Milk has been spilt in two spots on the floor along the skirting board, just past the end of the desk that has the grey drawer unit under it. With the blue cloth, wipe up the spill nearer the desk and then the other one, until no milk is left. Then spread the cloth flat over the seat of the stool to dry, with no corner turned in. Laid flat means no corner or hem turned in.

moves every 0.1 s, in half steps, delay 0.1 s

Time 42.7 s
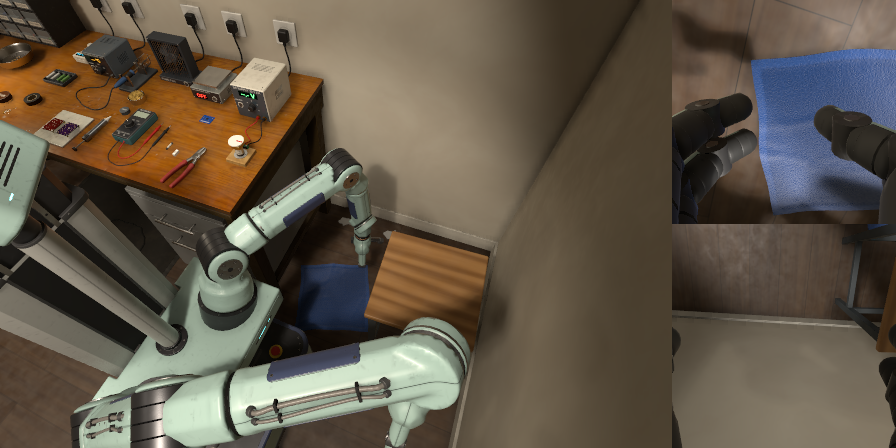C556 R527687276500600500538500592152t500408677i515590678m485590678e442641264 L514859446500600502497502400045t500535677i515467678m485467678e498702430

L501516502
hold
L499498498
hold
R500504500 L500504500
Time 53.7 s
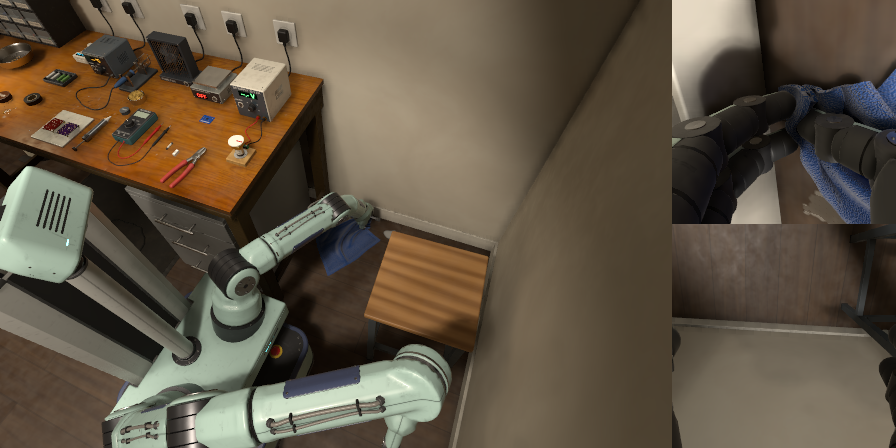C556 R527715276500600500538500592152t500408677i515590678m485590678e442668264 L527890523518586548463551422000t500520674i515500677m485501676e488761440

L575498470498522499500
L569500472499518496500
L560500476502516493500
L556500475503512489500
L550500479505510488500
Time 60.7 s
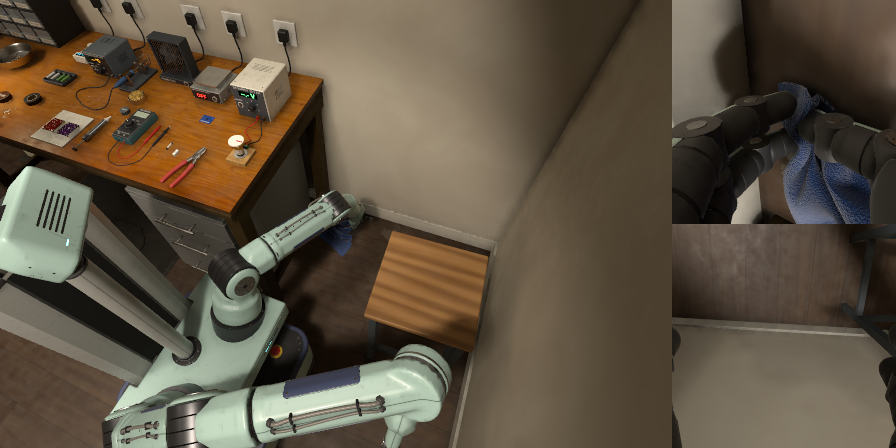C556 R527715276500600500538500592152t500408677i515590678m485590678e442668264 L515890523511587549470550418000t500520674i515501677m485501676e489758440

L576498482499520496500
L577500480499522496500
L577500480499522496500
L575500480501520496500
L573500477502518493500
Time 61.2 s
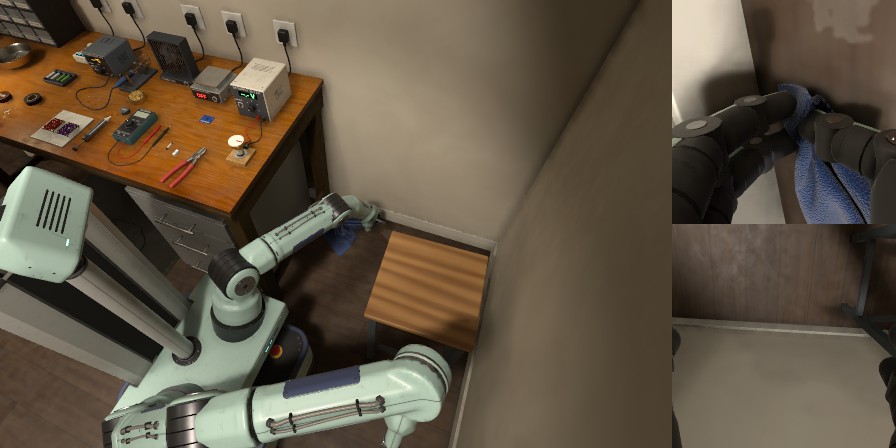C556 R527715276500600500538500592152t500408677i515590678m485590678e442668264 L536890518522586546457551425000t500520674i515501677m485501676e489762439

L566500476506516490500
L562498477507514488500
L557500475507512488500
L556498477509512487500
L558498477511510485500
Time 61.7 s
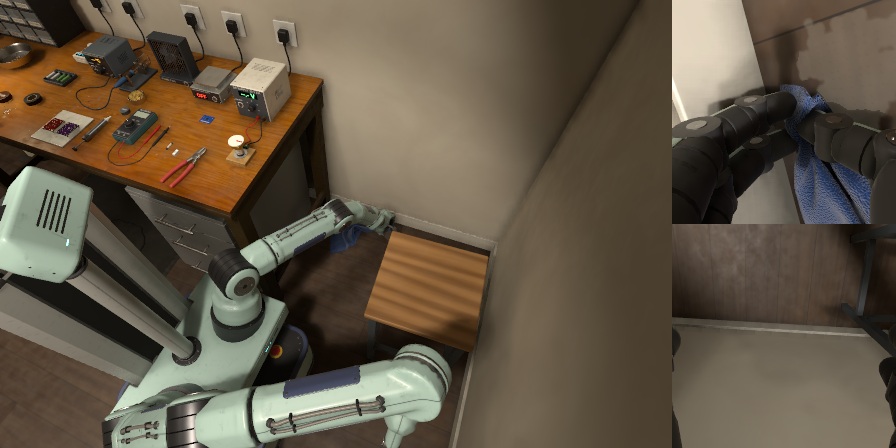C556 R527715276500600500538500592152t500408677i515590678m485590678e442668264 L554890512538580548454561435000t500520674i515500677m485501676e492766435

L557500475511510485500e514522474
L557500473509510485500e514526474
L555498473509512487500
L554498471508512490500
L554500469506512492500
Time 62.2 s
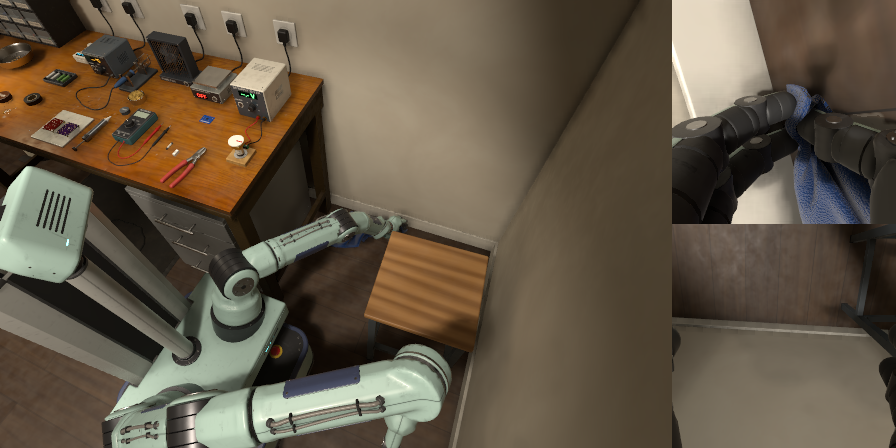C556 R527715276500600500538500592152t500408677i515590678m485590678e442668264 L570889504551571549455570445000t500520674i515500677m485501676e495772428

L553500465506514492500
L551500464507514494500
L550500462506514498500
L551500464504514499500
L545500467504514499500
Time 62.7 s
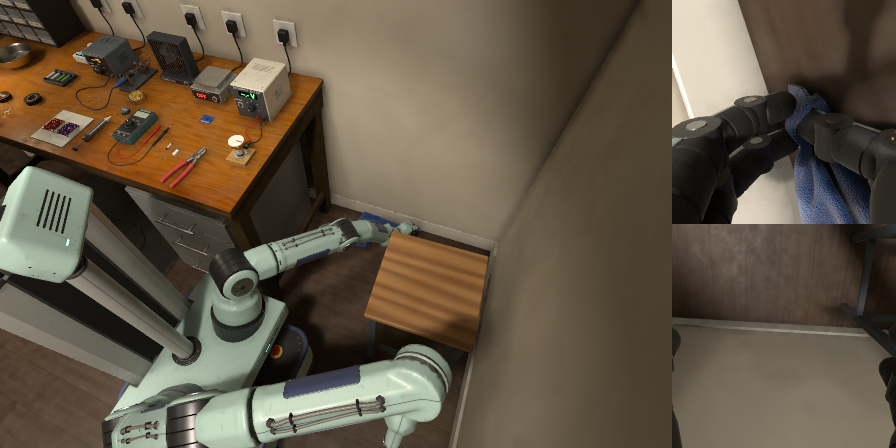C556 R527715276500600500538500592152t500408677i515590678m485590678e442668264 L583889495558567546451574453000t500520674i515500677m485501676e496778423

L525500479
L510498491
hold
hold
hold
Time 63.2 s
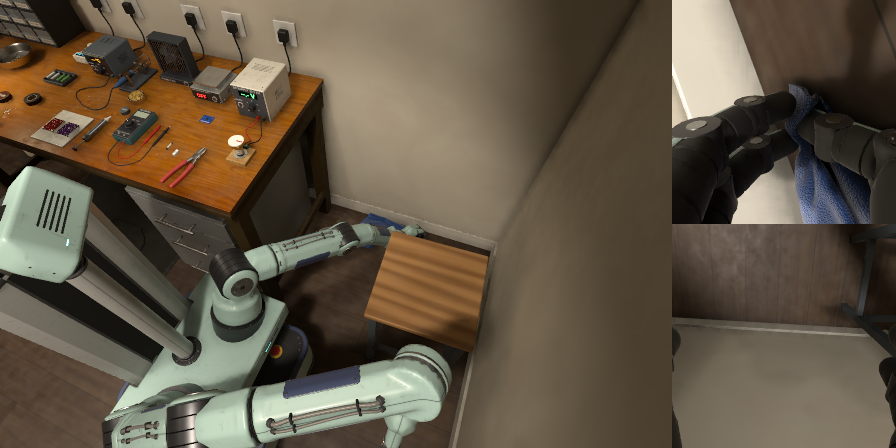C556 R527715276500600500538500592152t500408677i515590678m485590678e442668264 L586889493560567544450574456000t500520674i515500677m485501676e496780422

hold
R500494500e500494500 L500494500e499494502
R500482500e500482500 L500482500e499482502
R500470500e500470500 L500468500e499470502
R500460500e500460500 L500460500e500460500
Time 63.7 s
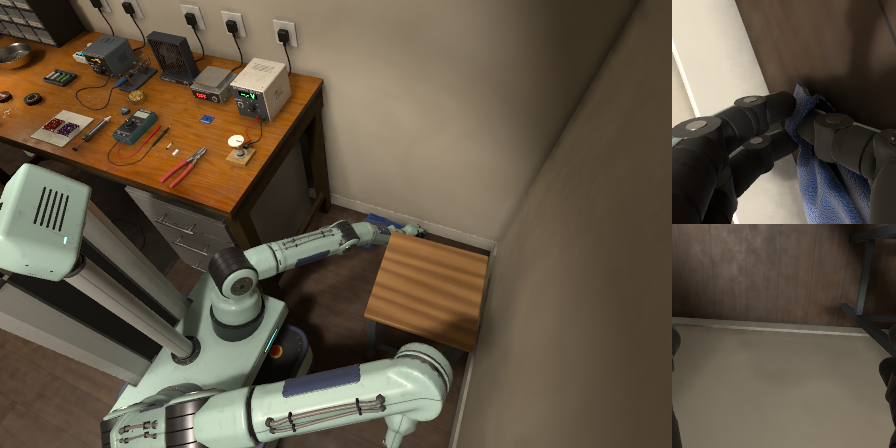C556 R527711276500600500538500592152t500408677i515590678m485590678e442665264 L586886493560567544450574456000t500520674i515500677m485501676e496776422

R500450500e502458501 L500452500e504448501
R499444498e503460503 L501444498e507440502
R500450500e502458501 L502448499e504446501
R500454500e501458502 L500452500e502452499
R500458500e501458502 L498458501e500456500
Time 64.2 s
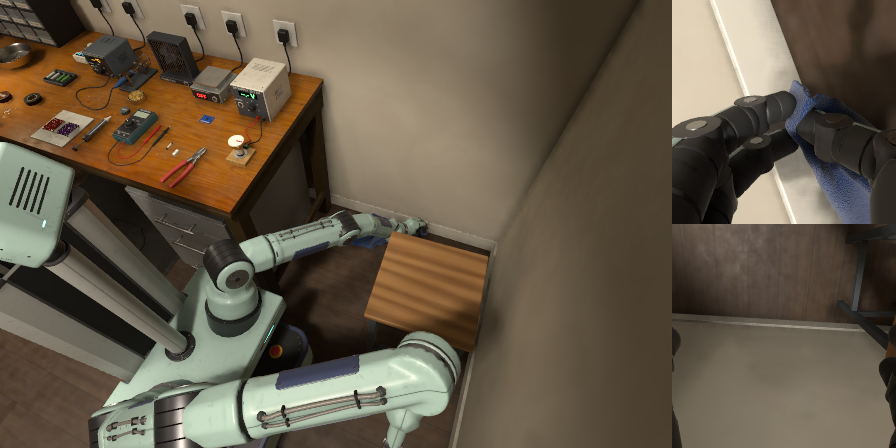C556 R527697276500600500538500592152t500408677i515590678m485590678e443654265 L586871493560567544450574456000t500520674i515500677m485501676e497762423

R500460500e500458500 L500458500e498460501
R500460500e499456498 L500460500e498462501
R499458498e499456498 L500458500500502500500e498460501
R499458498e500456500 L500456500e500458500
R500456500e500458500 L500456500e502454499
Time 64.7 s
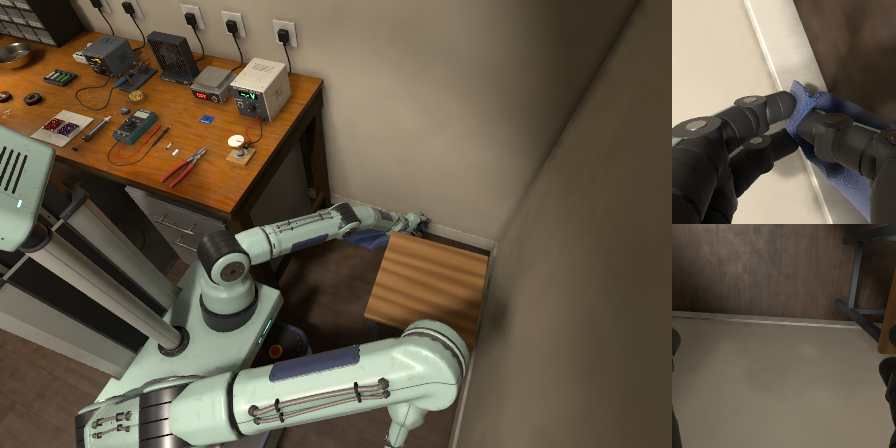C556 R527687276500600500538500592152t500408677i515590678m485590678e443642265 L586861493560567544449574456000t500520674i515500677m485501676e497751423

R500456500e500458500 L500458500e500458500
R500458500e500458500 L500458500e500458500
R500462500e500458500 L498460501e498460501
R500460500e500458500 L500458500e500460500
R500460500e498456499 L500460500e498462501
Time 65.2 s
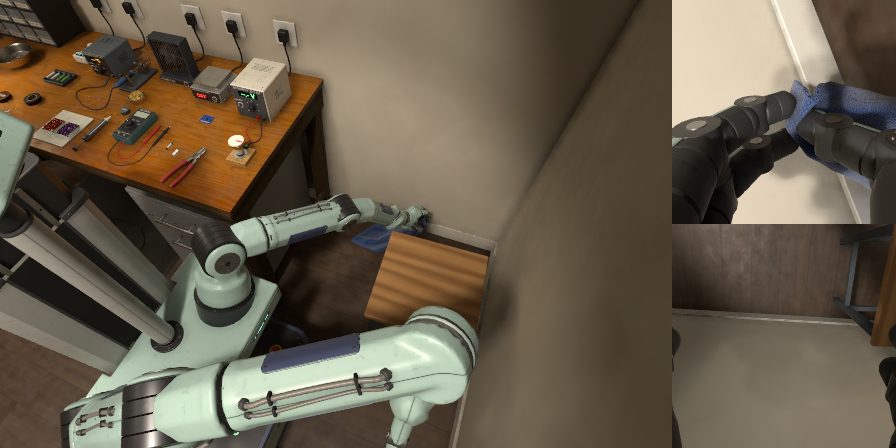C556 R527676276500600500538500592152t500408677i515590678m485590678e443631265 L586850493560567544449574456000t500520674i515500677m485501676e497740423

R500466500e495454497 L500468500e493474498
R500478500e495464495 L498480501e493486498
L500490500e498494499
Le500498500
hold
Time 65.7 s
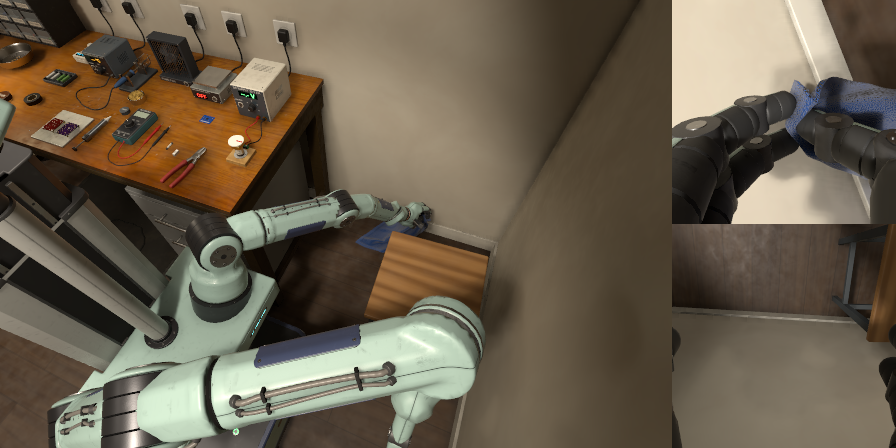C556 R528671276500600500538500592152t500408677i515590678m485590678e442624264 L586846493560567544449574456000t500520674i515500677m485501676e495736422

hold
hold
hold
hold
hold
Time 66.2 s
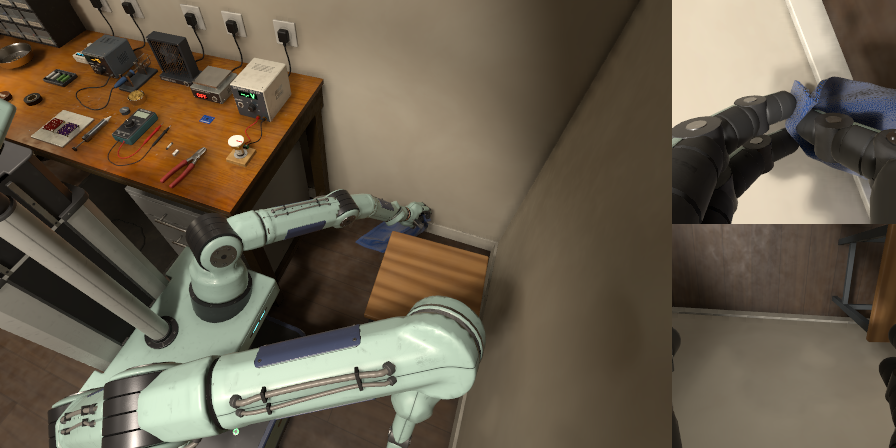C556 R527671276500600500538500592152t500408677i515590678m485590678e442624264 L586845493560567544449574456000t500520674i515500677m485501676e496736422

Rt500502500i500498500m500498500 L482484501496500507500
Rt500505500i500495500m500495500 L459470500491502515500
Rt500508500i500492500m500492500 L444454500489504520500
Rt500510500i500490500m500490500 L431454497486506524500
Rt500510500i500490500m500490500 L425444497484506527500
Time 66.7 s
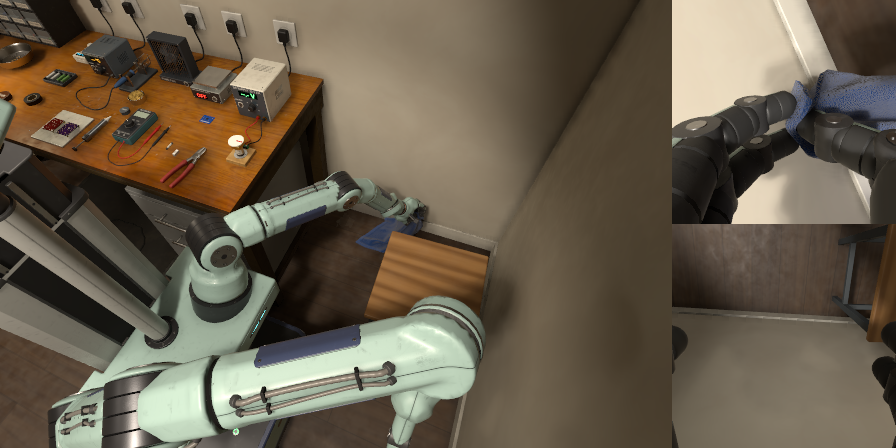C556 R527671276500600500538500592138t500419677i515579679m485579679e442624264 L572837493550579536438562452000t500520674i515500677m485502676e497715431

R498500499t500509499i500490499m500490499 L418438495483506529500
R492504500507504502500t500507499i500490499m500490499 L417432491483508529500t500477489
R486510502514508505500t500506500i500490500m500490500 L418428488483508529500
R479514499519512508500t500506500i500490500m500490500 L422424485483508529500
R473520501523516510500t500507500i500489500m500489500 L423424481484508527500
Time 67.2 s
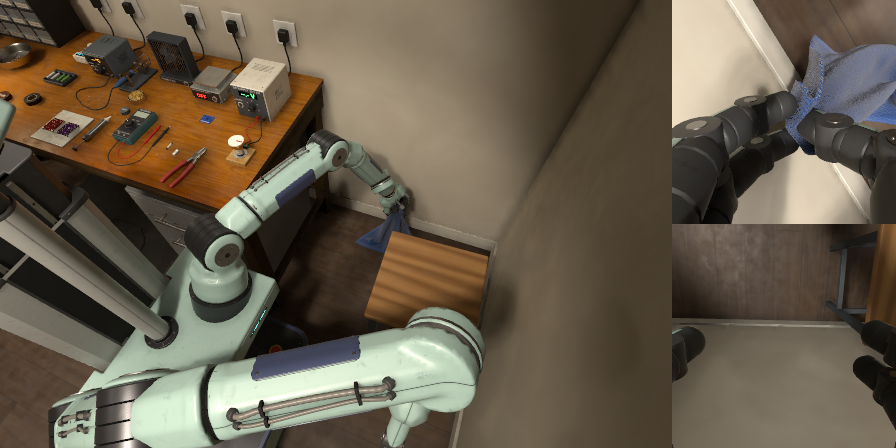C556 R525673276497600508543494590113t500429677i515565678m485565678e441623260 L553821490532592523424540449000t500520674i515501677m485502676e486686443

R471522501525516510500t500508500i500488500m500488500 L426422478486508524500
R469522502526516512500t500508500i500488500m500488500 L431418475486508524500
R469520502528518511500t500508500i500489500m500489500 L437416471487508522500
R469522502528518511500t500508500i500489500m500489500 L439414466489508520500
R469522500528518511500t500509500i500489500m500489500 L446412460490508517500e461420492
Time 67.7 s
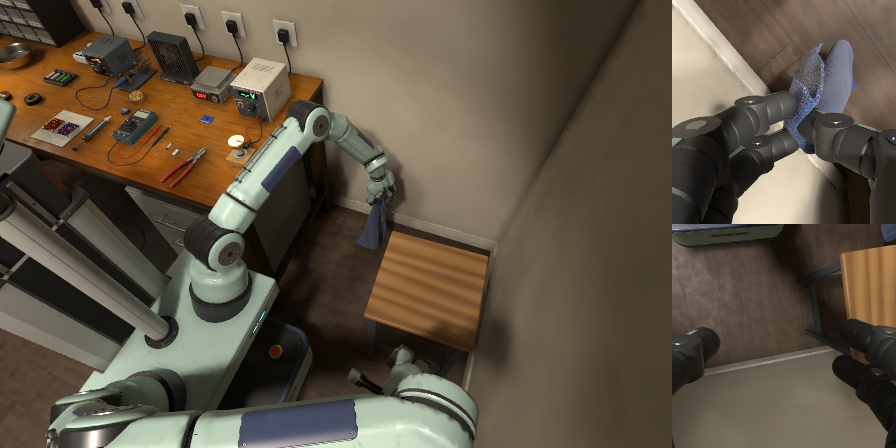C556 R516679278489593535560478577081t500443677i515546678m485546678e435620249 L533797482514598511414518452000t500520674i515501677m485502676e475663445

R469524502526518512500t500509500i500489500m500489500 L450412459491508515500
R469524502526516512500t500510500i500495500m500495500 L455412456493508514500
R469522502528516511500t500510500i500496500m500496500 L459410453493508512500
R469524500528518511500t500511500 L465408451494508510500
R468524502528518511500t500502500i500497500m500497500 L468408448496508507500
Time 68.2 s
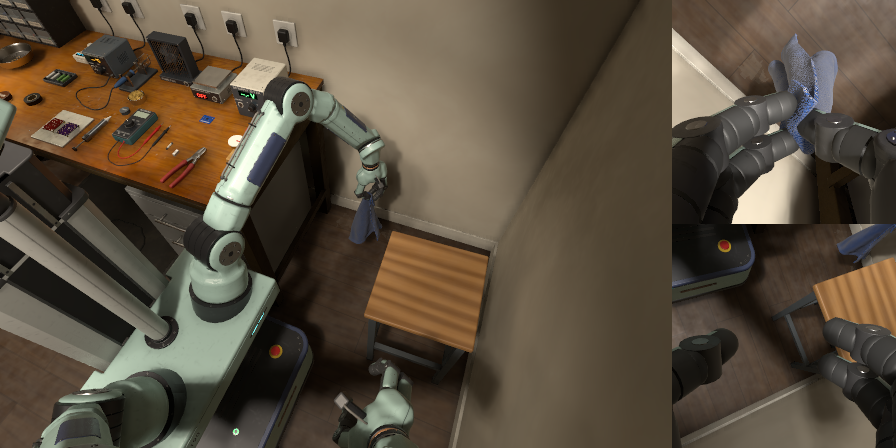C556 R508685279488582556572469562059t500456677i515538678m485538678e429619239 L523776471506600506410508457000t500520674i515501677m485502676e466642438

R468524504526518512500t500510498i500490498m500490498 L473408445495508505500
R470524506526518512500t500502500i500499500m500499500 L477410444495508505500
R470526510528516511500t500505500i500498500m500498500 L477410444497506503500
R471528514528516511500t500499501i500505501m500505501 L477408444497506503500
R473530522525518510500 L477406444497508505500
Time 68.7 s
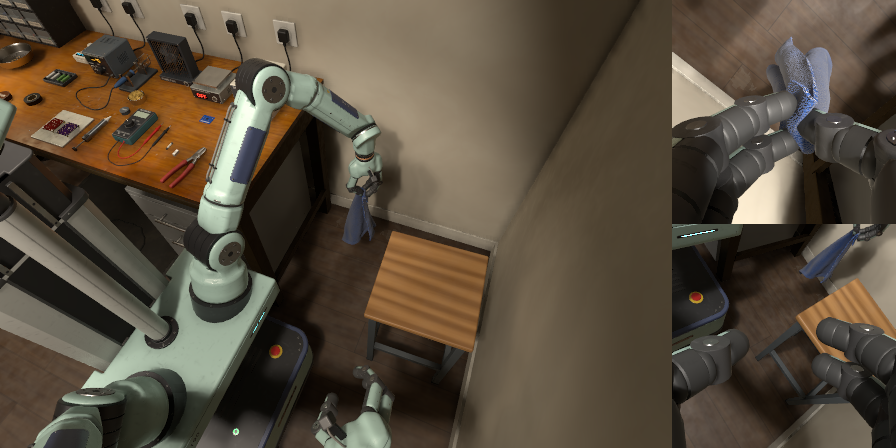C556 R500691282490564576584464540049t500462676i515534678m485534678e423618231 L517752456504600504407505463000t500520674i515501677m485502676e455623426

R475530529525518510500t500499500 L478408446497508505500
R477534537526516512500 L478408448497508503500
R478536543526516512500 L478408448497508503500
R479536553526518512500 L480406447497508503500
R480538559528518511500 L481406449499508502500
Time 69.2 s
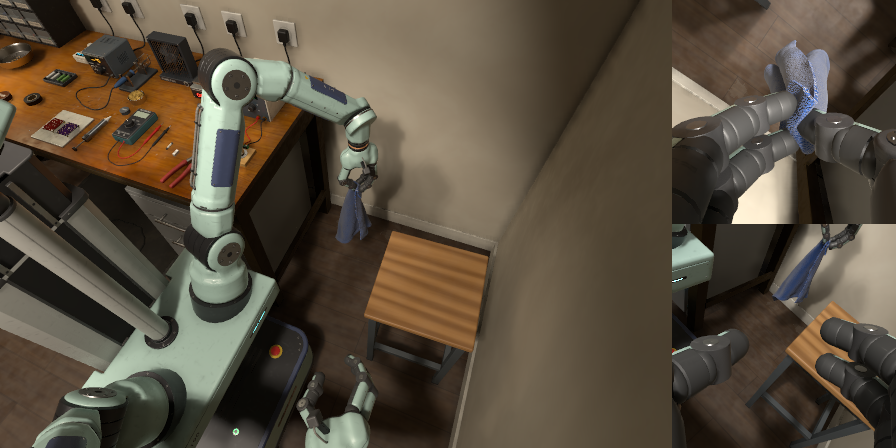C556 R494700293498543590593467518053t500461676i515537678m485537678e423620227 L511728442503600502405503470000t500520674i515501677m485502676e442609411

R482542567527518509500e524516498 L481404451499508502500
R484544574525518510500 L483404453497506503500
R486542582523516510500 L484404455497506503500
R489544585526516512500 L486404454499508502500e461482452
R490544589525516510500 L486402456499508502500e463484454
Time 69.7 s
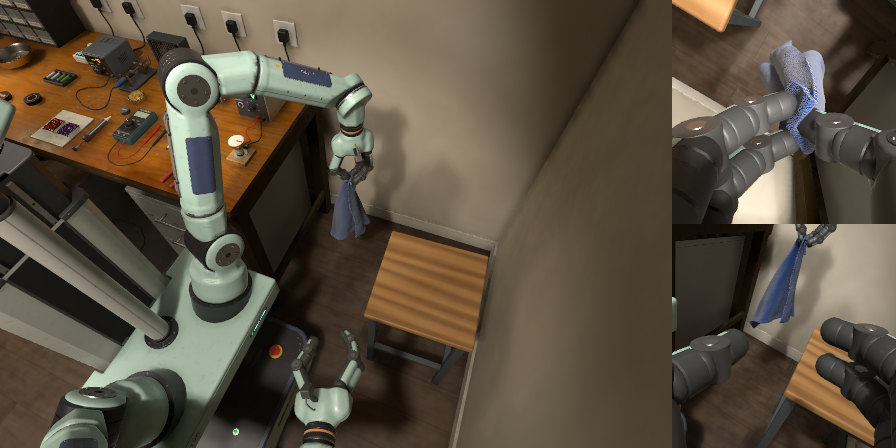C556 R491712316510518598597477494053t500461676i515537678m485537678e433627226 L506700428502600501403502477000t500520674i515501677m485502676e429602397

R491544591523516510500 L486400456499506502500e467488459
R491542591521516509500 L487400458499506502500e469490467
R493544591523516508500 L487400458499508502500e472492472
R493542591523516508500 L488400462499508502500e477494477
R493542591523516510500 L490400463499506502500
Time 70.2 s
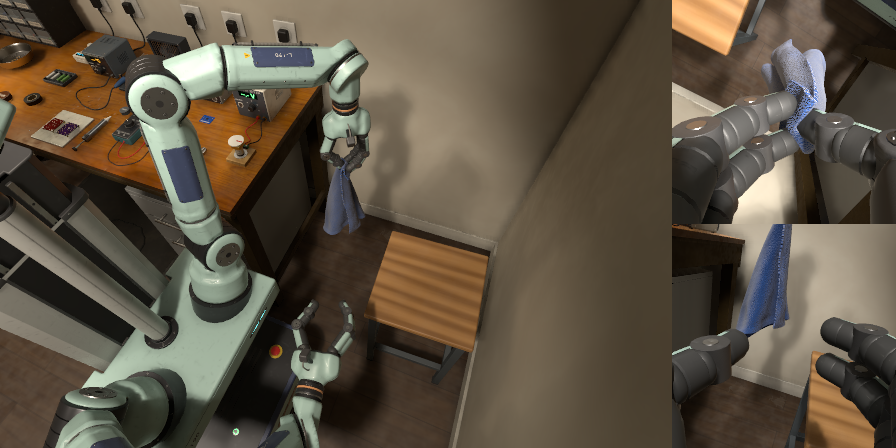C556 R489722338522501598597487478053t500461676i515537678m485537678e451645230 L503676419501600501402501482000t500520674i515501677m485502676e420599387

R492540589521514509500 L491408465499506502500
R493538584521514509500 L492418469
R496532571519512508500 L494432477498504501500
R496524555514510505500 L497448482
R498512532507506502500 L497470490501502502500
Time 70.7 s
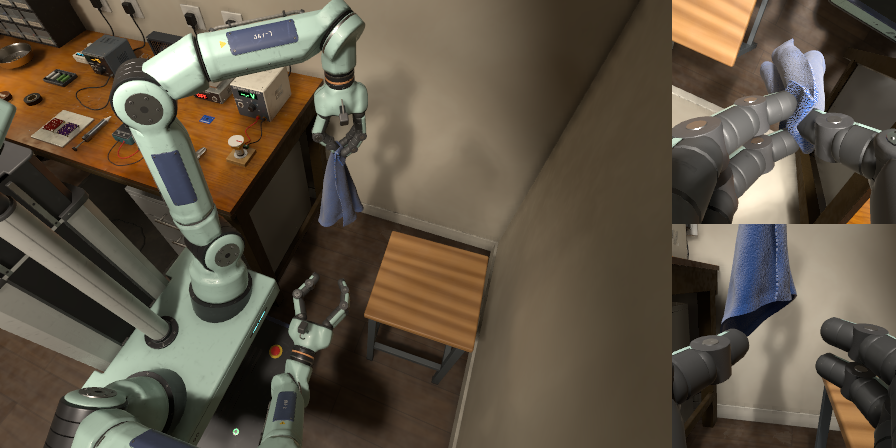C556 R487731358534487593594500466053t500461676i515537678m485537678e467669239 L501656411501600500401501486000t500520674i515501677m485502676e417599384

L499490496
hold
R500500500
hold
hold
